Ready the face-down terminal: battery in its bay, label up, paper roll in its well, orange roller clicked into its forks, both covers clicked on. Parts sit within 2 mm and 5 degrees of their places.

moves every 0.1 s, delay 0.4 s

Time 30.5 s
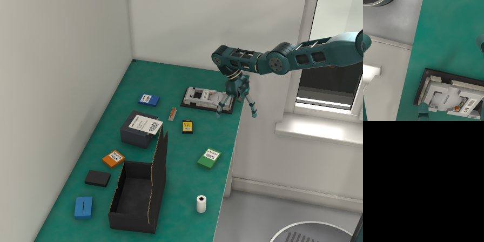C543 R556818611500600500412500547148t500416653i573542653m427542653e588736580

hold
R499500501501494500500t500506500i495497500m505497500
R498500502503485499500t500512500i490494500m510494500
R497500501504476499500t500511500i490494500m510494500
R496500500504468499500t500509500i491495500m509495500
R497498498504464499500t500506500i491495500m509495500
R499495497504463498500t500505500i491495500m509495500
R502494496505464497500t500505500i491495500m509495500
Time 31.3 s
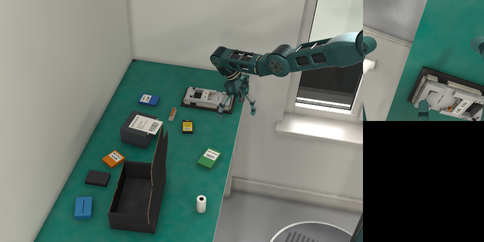C543 R555818611500600503404499528129t500427653i563537653m437537653e588739577

R502493495505466498500t500507500i491495500m509495500
R502494495504471498500t500508500i490494500m510494500
R502495496504476498500t500508500i490494500m510494500
R502496497503484499500t500508500i490494500m510494500
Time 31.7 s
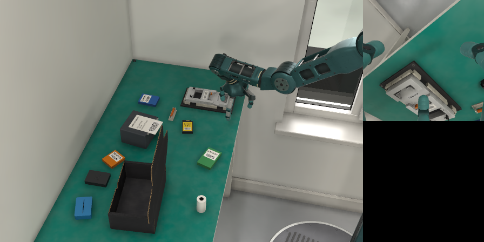C543 R554817611500600508402501480111t500434653i554531653m446531653e591748569

R501499498502493500500t500508500i496498500m504498500
Rt500508500i496498500m504498500
R499500500500500500500t500510500
Rt500503499i493496498m507496498
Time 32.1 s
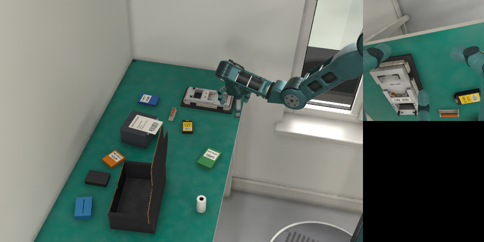C543 R555814609497599514420506441083t500444653i541524653m459524653e600758559

Rt500501500i499499500m501499500
Rt500503500i498499500m502499500 B504500502
Rt500513498i487493497m513493497 B515500508
Rt500502500i501501500m499501500 B529500515
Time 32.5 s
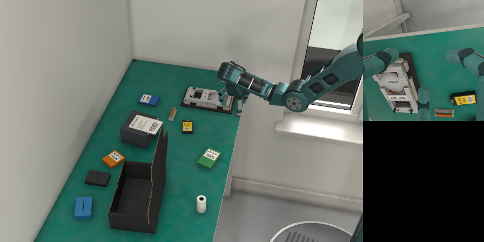C543 R555814609497599515421507440069t500455653i536521652m464521652e601759558

Rt500499500 B542501522
B551501527
B557501529
Rt500499500 B559502530
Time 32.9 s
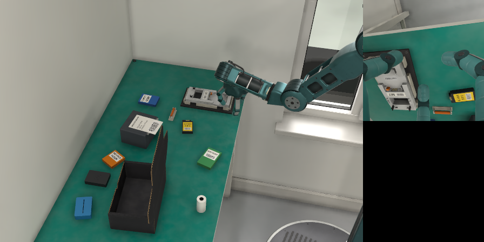C543 R549813609496599515422506438053t500462652i529517651m471517651e595759560

B557502530
B550501525
B540501519
B528500514
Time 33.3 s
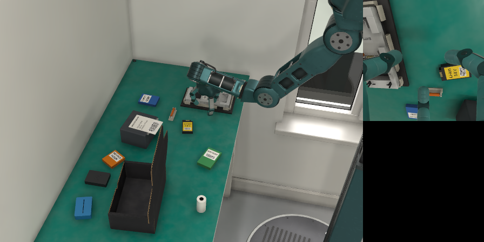C543 R523814610496599514427507432067t500458652i536521652m464521652e577759564

B514500506
hold
hold
hold
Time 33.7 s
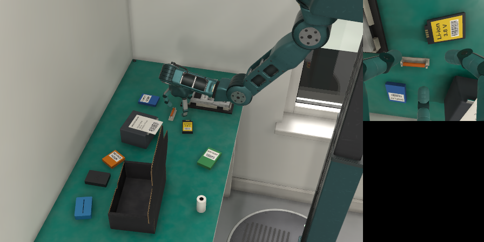C543 R498814609495599514432507427068t500458652i536521652m464521652e554759567

hold
hold
hold
hold
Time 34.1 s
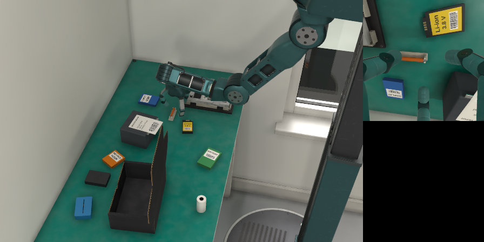C543 R497814608495599514432507427068t500458652i536521652m464521652e551759567

R502499500
hold
hold
R503501496503494498500
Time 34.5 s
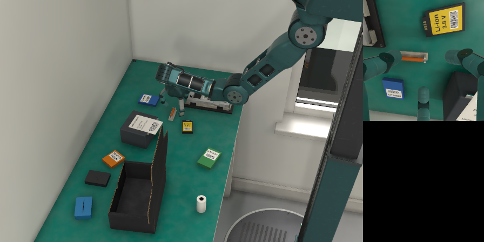C543 R497814609495599514432507427068t500458652i536521652m464521652e551759567

R508502489507485494500
R515503483511476491500
R520503478514470489500
R520503478515469489500
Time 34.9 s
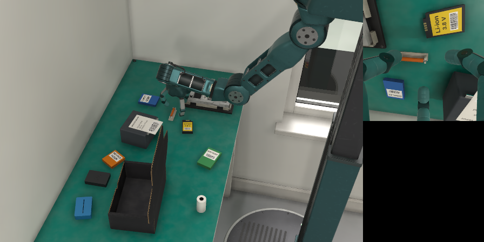C543 R498814608495599516435509425068t500457652i536521652m464521652e552760566

R516505481513471490500
R509512490510478491500
R503519499507486493500
R500516503503493496500
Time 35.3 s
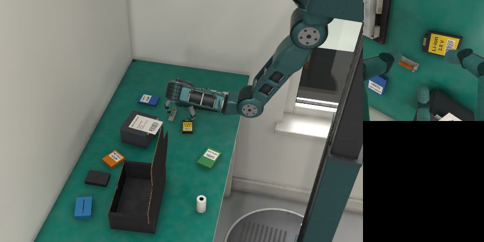C543 R504815601500595531468529410068t500457652i536521652m464521652e562766559

R500507502
hold
hold
R500510504
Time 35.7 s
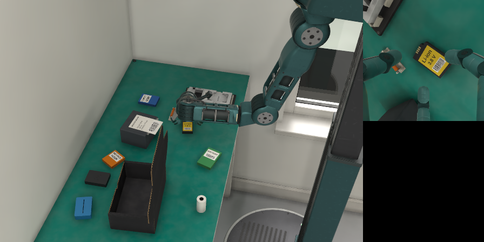C543 R508820598500590544498544410068t500457652i537521652m464521652e573770554

R500520509
R499521510
R500517509
R501509505
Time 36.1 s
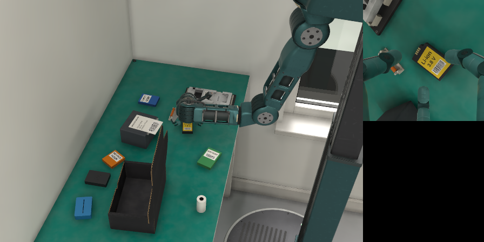C543 R508822599500590544499544410068t500457652i537521652m464521652e573770554

hold
R500500500
hold
hold
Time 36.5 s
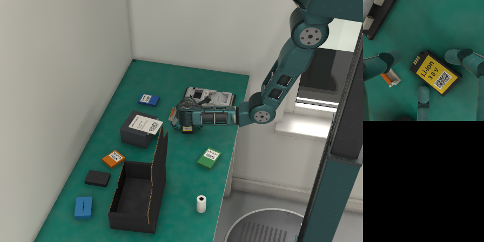C543 R508830603500590543499543410068t500457652i537521652m464521652e571769555

Rt500502500i498499500m502499500
R500501500t500505500i496498500m504498500
hold
Rt500501500i499499500m501499500
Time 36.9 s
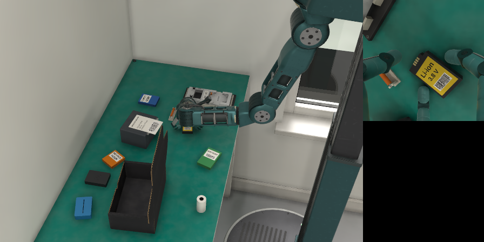C543 R508830603500590544499544410068t500457652i537521652m464521652e571769555

Rt500507498i490494497m510494497
Rt500515496i480489493m520489493
Rt500495501i492495501m508496501
Ri492495502m508495502
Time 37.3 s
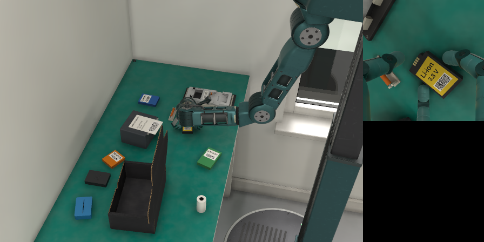C543 R508830603500590543499543410060t500462652i533519652m467519652e571769555

Ri491495502m509495502
Ri490494501m510494501
R500502501501500500500i487492498m514492498
Ri483490494m517490494
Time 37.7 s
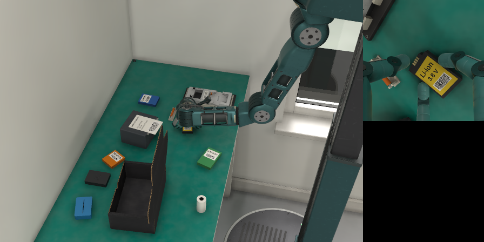C543 R508830603500590544499544410050t500465652i528516652m472516652e571769555

R500503501500500500500i484491494m515491494
hold
hold
hold
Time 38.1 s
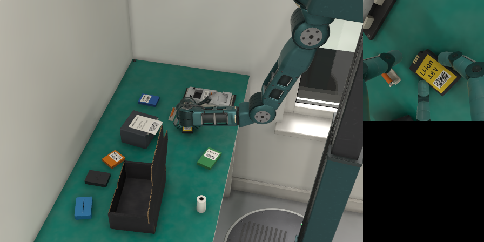C543 R508829602500590544499544410054t500458653i528516656m473516656e571769555

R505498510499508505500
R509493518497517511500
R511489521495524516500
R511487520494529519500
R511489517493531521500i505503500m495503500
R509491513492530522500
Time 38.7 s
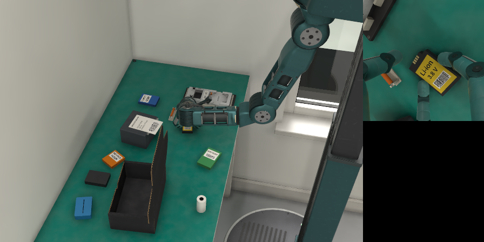C543 R509829605499590543489542410053t500458653i528516656m473516656e572769556

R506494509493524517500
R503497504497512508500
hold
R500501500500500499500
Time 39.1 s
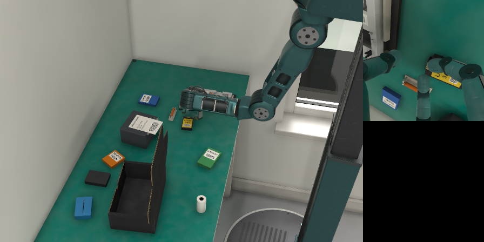C543 R513824612490592537448526419034t500458653i515509651m485509651e573769559

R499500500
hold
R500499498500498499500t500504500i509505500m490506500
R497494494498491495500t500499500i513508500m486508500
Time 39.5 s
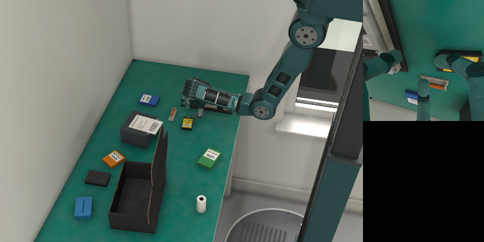C543 R514823614483592534428512432047t500458653i523514653m477513653e574770560

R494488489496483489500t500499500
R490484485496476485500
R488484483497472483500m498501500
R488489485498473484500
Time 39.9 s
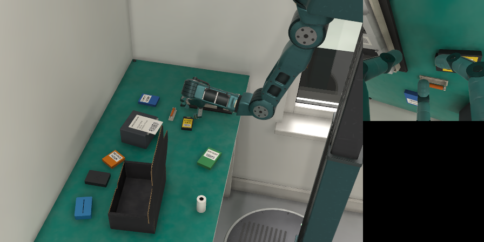C543 R514823614483593534429512431049t500459653i525515653m475515653e573770560

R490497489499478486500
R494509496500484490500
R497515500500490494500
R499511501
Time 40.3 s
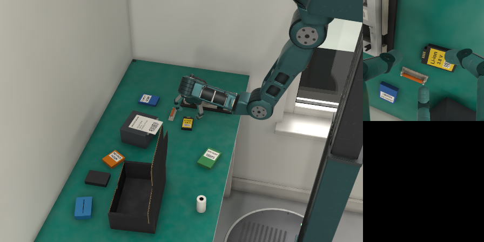C543 R511817608493597525459520411067t500458653i536521653m463521653e570769560

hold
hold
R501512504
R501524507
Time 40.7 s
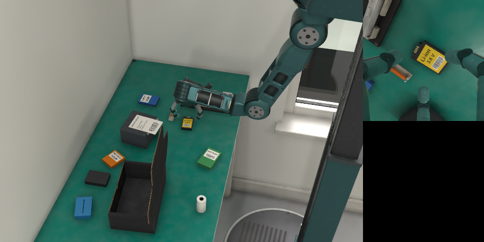C543 R508820605504597524487524404068t500458653i537521653m463521653e568768559

R501526507501500501500
R501521506
R501512503
hold
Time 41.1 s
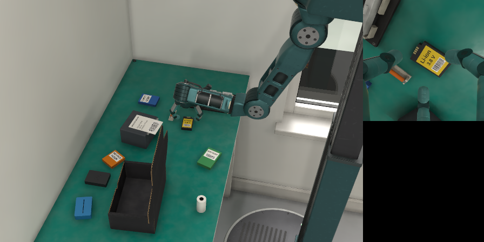C543 R508824606503597524487524404068t500458653i537521653m463521653e567768560

hold
R500501500t500504500i498499500m503498500
Rt500506500i496497500m505497500
hold
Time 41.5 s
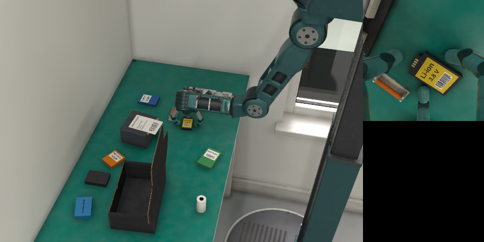C543 R508831609503597525487525404068t500458653i537521653m463521653e567768560

Rt500501500i499499500m501500500
Rt500500499i497499500m501499500
hold
Ri497498500
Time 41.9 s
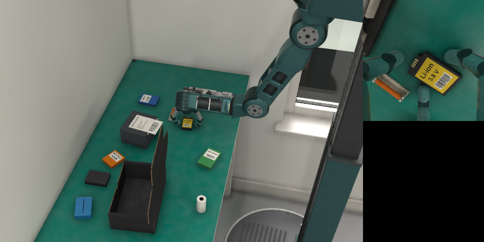C543 R508831608503597524487525404061t500462653i535520652m467519653e567768560

hold
hold
Rt500494501i493496500m508495500
Ri488493500
Ri490494500
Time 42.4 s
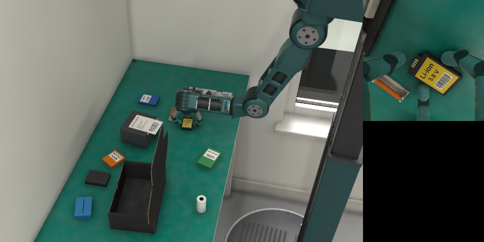C543 R508831608502597525487525404056t500463652i531518652m468518653e567768560

Ri487493498m510494498
Ri485491496m515491496
Ri483490493m518490494
Rm519489493
Ri483490493
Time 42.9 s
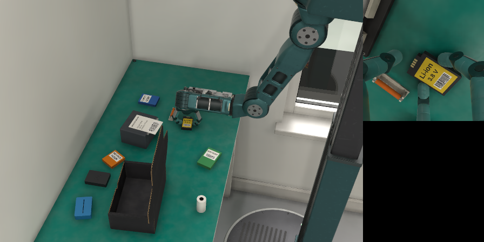C543 R508831608502597525487525404055t500458653i527516654m471517654e567768560

Ri483490493
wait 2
R498494508499508505500
R497486515498517511500
R498481518497523516500
R499481517497528519500
R501484514496530520500
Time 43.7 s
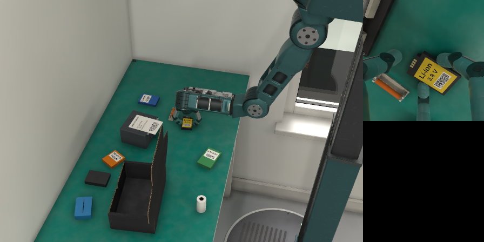C543 R508830610501597524482523405054t500458653i526515654m471516654e567767561

R502487511495531520500
R503490509495531520500
R503492508494531519500
R504494508494531519500
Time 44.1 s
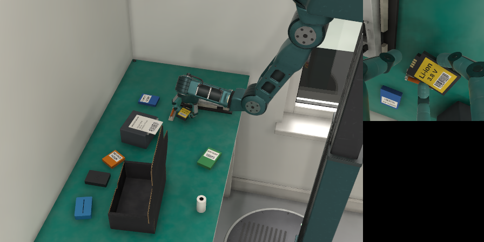C543 R507822617483596522441508419054t500457653i526515654m471516654e567767564

R504495508494531519500
R505495507493532518500
R506495507493532518500
R506495507493532518500
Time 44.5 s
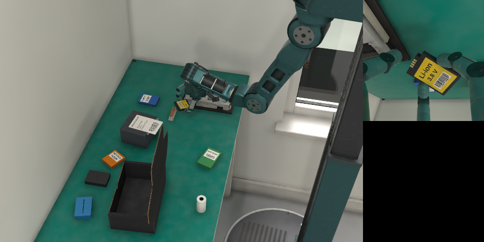C543 R508819621466590526413480456054t500457653i526515654m471516654e570768566

R506495508492532517500
R506495508491532516500
R507495507491532516500
R507494507491533516500
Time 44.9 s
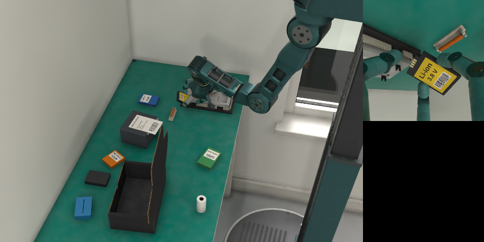C543 R510816624457583536412452504054t500457653i526515654m471516654e574769567

R507493507490533516500
R507493506489532515500
R508494506488532515500
R508496507488532514500
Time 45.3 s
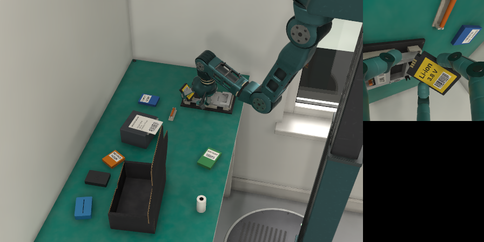C543 R512814627457578546435439544054t500457653i526515654m471516654e576769568

R508497507487532514500
R508497507486532514500
R509498507486532513500
R510499507486532512500
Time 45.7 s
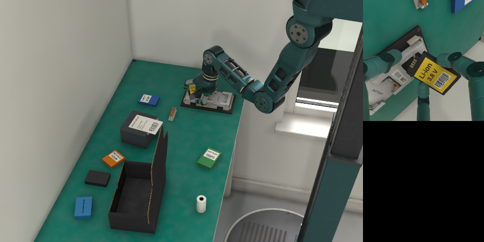C543 R516812630464578552480439577054t500457653i526515654m471516654e579770568

R510499507485532512500
R510500507484531512500
R510501507483531512500
R511502506483532511500
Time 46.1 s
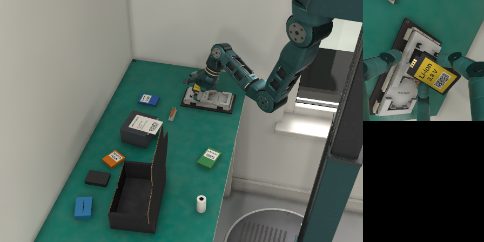C543 R519811633474582550531458585054t500457653i526515654m471516654e581770569

R512502506483531510500
R513504507482531509500
R513506507482531509500
R514507506483530509500
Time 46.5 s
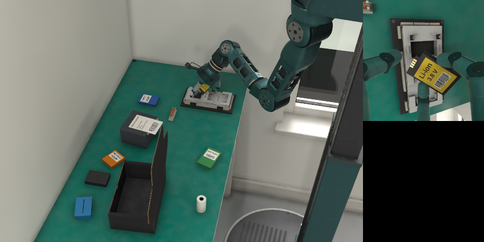C543 R524811636480590539574487566054t500457653i526515654m471516654e584770571

R514508506484529508500
R514508505485525507500
R513507505488521506500
R511506504491517504500
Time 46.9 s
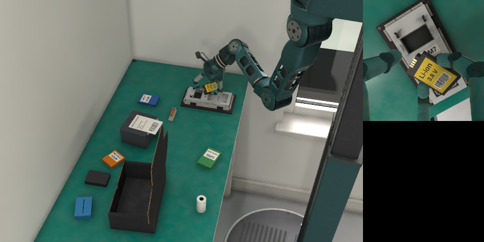C543 R530814639482596520597515518054t500457653i526515654m471516654e587770572

R509505503493512502500
R505503502497507501500
hold
R500500499500500500500
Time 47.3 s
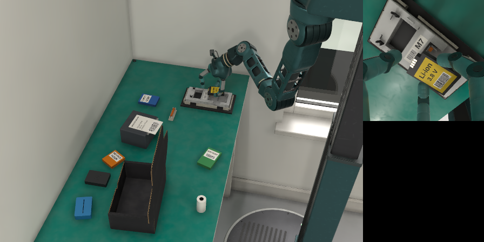C543 R535817640478597508596523485054t500457653i526515654m471516654e588770572

hold
hold
R500503500
R500507499
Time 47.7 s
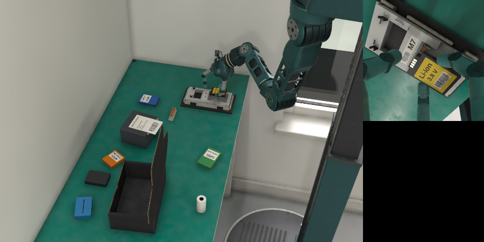C543 R537818641477597506594524475054t500457653i526515654m471516654e589771571

R500509499499500501500
R501509499
R501506500
R500504499
R500503500
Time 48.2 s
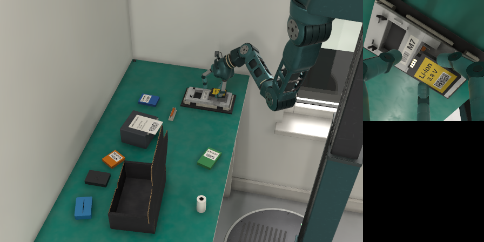C543 R537820641476597505594524475054t500457653i526515654m471516654e589771571

R500504500
R500504500
R500504499
hold
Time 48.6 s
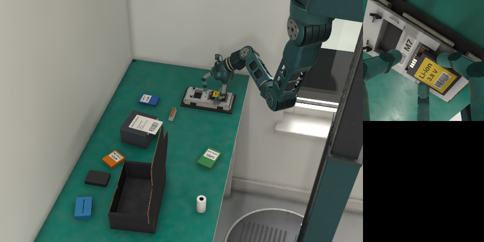C543 R537823640476597505594525475054t500457653i526515654m471516654e589771571

hold
R500500500
hold
Ri498499499m504498499
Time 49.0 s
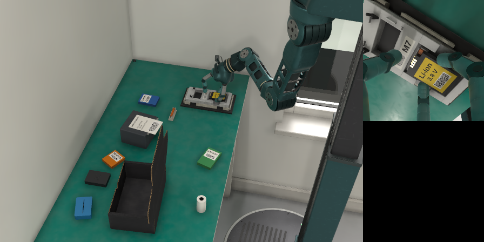C543 R537824641476597505594525475054t500457653i526515654m472516654e589771571

R500500500i499500500m501499500
R500501500i499500500m499500500
R500500500t500498500i500500499
Rt500497500i501500500m499501500
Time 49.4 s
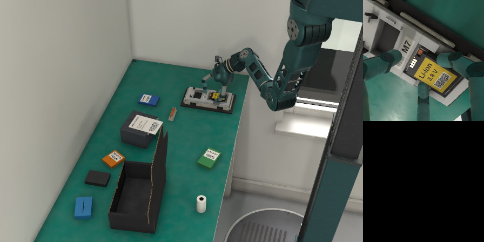C543 R537825640476597505594525475054t500457653i526515654m472516654e589771571

R500499500t500498500
R500498500t500501500
R500495500t500503500
R500491499500499501500t500504500
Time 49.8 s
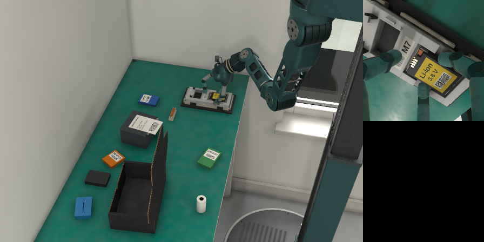C543 R537825640476597505594525475058t500456653i529517654m469518655e589771571

R498484493503492501500t500505500i501500499m499500499
R495479486506485502500t500504500i504502499m497502499
R490482473509476502500t500503500i504503499m498501499
R485489460512468502500i503502499m499501499
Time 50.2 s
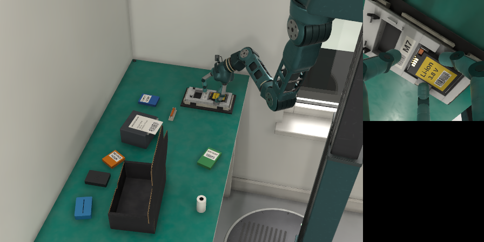C543 R537822640475597505594525476057t500458653i529517654m469518655e589771571

R482496452513465503500
R482499450512464504500i500500499
R482501449512464505500
R483503449512464506500
